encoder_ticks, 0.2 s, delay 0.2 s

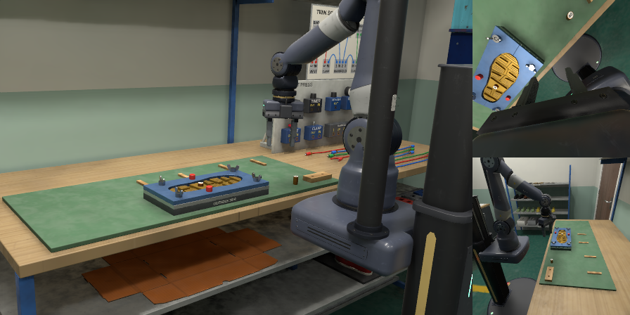R joints -5 9 114 0 57 36, 351 26 171, 0 0 -100, -52 -85 -1, 57. Torso joints 522. Base. Camera -619 991 457, 75 -62 -24, -63 -78 4
1992,2146,3347,2051,2696,2462,57,522,0,0,2048

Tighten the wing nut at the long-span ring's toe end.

2089,2086,3381,2047,2726,2367,60,522,0,0,2048
